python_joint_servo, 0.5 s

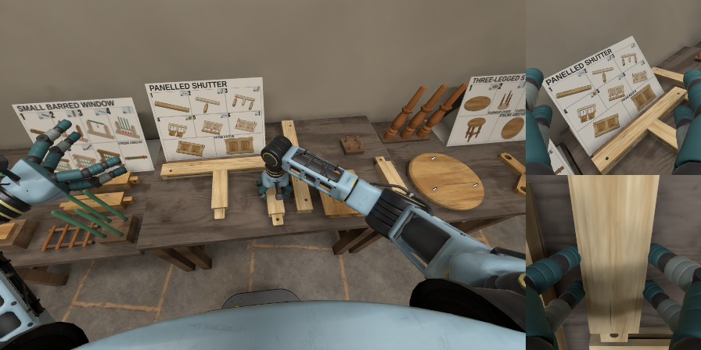R joints 42 18 -60 80 43 -91 -41, 472 -80 45, 0 -1 -100, -1 100 -1, 48, tips 18 -32 130, 19 33 131, -19 33 131, -19 -32 131. L joints -11 12 44 129 -87 74 -154, 436 318 361, 80 -60 -7, -60 -76 -25, 112, tips 19 66 131, 19 -66 131, -19 -66 131, -19 66 131. Torso joints 788. Base. Camera 124 -5 676, 56 -6 -83, -10 -100 0
right.servo_j([0.724, 0.315, -1.047, 1.399, 0.759, -1.585, -0.718])
right.gripper.move(0.048)
right.move_thumb(0.018, -0.032, 0.130)
right.move_index(0.019, 0.033, 0.131)
right.move_middle(-0.019, 0.033, 0.131)
right.move_ring(-0.019, -0.032, 0.131)
left.servo_j([-0.198, 0.216, 0.762, 2.255, -1.518, 1.290, -2.687])
left.gripper.move(0.112)
left.move_thumb(0.019, 0.066, 0.131)
left.move_index(0.019, -0.066, 0.131)
left.move_middle(-0.019, -0.066, 0.131)
left.move_ring(-0.019, 0.066, 0.131)
torso.move(0.788)
base.move(0.000, 0.000, 0.000)

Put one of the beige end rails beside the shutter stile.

right.servo_j([0.789, 0.218, -1.045, 1.152, 0.759, -1.496, -0.824])
right.gripper.move(0.034)
right.move_thumb(0.018, -0.007, 0.122)
right.move_index(0.020, -0.007, 0.115)
right.move_middle(-0.018, -0.006, 0.115)
right.move_ring(-0.018, 0.006, 0.116)
left.servo_j([-0.198, 0.216, 0.761, 2.254, -1.518, 1.290, -2.688])
